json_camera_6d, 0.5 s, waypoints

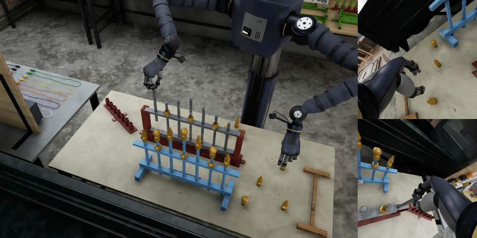R -116 -148 1401, -6 73 68, -82 35 -45, 4, tips 14 36 124, 23 53 125, 6 57 125, -10 43 55, -22 42 51. L 470 181 1372, 1 70 71, 31 -68 66, 40, tips 15 -19 124, 24 -74 125, 6 -74 125, -10 -40 66, -21 -39 59. Base. Camera 1252, -1 -70 -71
{"right": {"position": [-0.116, -0.148, 1.401], "rotation": [0.571, 0.579, -0.581, -0.819, 0.355, -0.452], "gripper": 0.004, "thumb": [0.014, 0.036, 0.124], "index": [0.023, 0.053, 0.125], "middle": [0.006, 0.057, 0.125], "ring": [-0.010, 0.043, 0.055], "little": [-0.022, 0.042, 0.051]}, "left": {"position": [0.470, 0.181, 1.372], "rotation": [-0.950, -0.216, 0.226, 0.312, -0.681, 0.662], "gripper": 0.040, "thumb": [0.015, -0.019, 0.124], "index": [0.024, -0.074, 0.125], "middle": [0.006, -0.074, 0.125], "ring": [-0.010, -0.040, 0.066], "little": [-0.021, -0.039, 0.059]}, "base": [0.000, 0.000, 0.000]}

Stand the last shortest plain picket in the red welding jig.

{"right": {"position": [-0.115, -0.096, 1.454], "rotation": [0.577, 0.576, -0.579, -0.814, 0.355, -0.459], "gripper": 0.000, "thumb": [0.016, 0.049, 0.120], "index": [0.022, 0.048, 0.123], "middle": [0.006, 0.048, 0.121], "ring": [-0.010, 0.043, 0.056], "little": [-0.021, 0.040, 0.052]}, "left": {"position": [0.470, 0.181, 1.372], "rotation": [-0.948, -0.220, 0.229, 0.317, -0.679, 0.662], "gripper": 0.040, "thumb": [0.015, -0.019, 0.124], "index": [0.024, -0.074, 0.125], "middle": [0.006, -0.074, 0.125], "ring": [-0.010, -0.040, 0.066], "little": [-0.021, -0.039, 0.059]}, "base": [0.000, 0.000, 0.001]}
